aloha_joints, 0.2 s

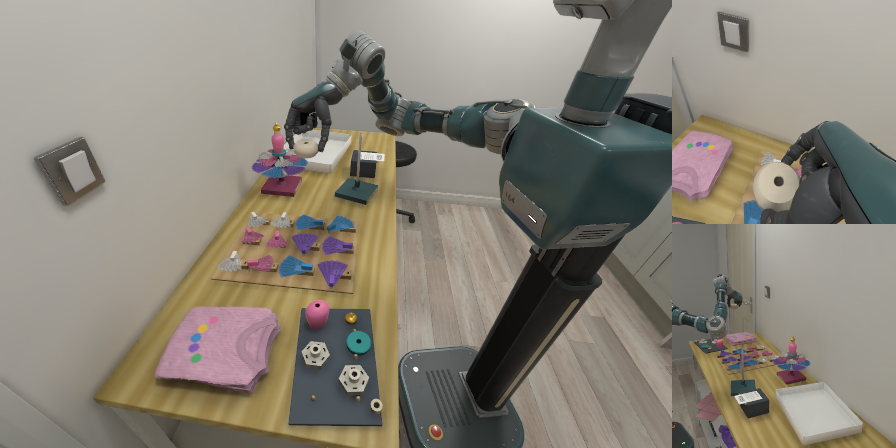R joints 68 56 -36 119 68 -91 73, 529 -171 370, 13 43 -89, 96 -27 0, 33, tips 14 13 124, 15 77 125, 6 45 63, -11 43 56, -22 42 51. Torso joints 703. Base. Camera 534 480 634, -9 -80 -60, -99 10 2
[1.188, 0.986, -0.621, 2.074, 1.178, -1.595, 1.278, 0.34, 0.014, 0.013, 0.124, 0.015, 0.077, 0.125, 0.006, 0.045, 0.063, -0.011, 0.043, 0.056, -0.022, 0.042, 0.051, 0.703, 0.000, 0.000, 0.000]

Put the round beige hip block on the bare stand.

[1.223, 1.083, -0.577, 2.112, 1.163, -1.713, 1.427, 0.19, 0.016, 0.033, 0.121, 0.017, 0.058, 0.121, 0.006, 0.045, 0.063, -0.011, 0.043, 0.056, -0.022, 0.041, 0.051, 0.703, 0.000, 0.000, 0.000]
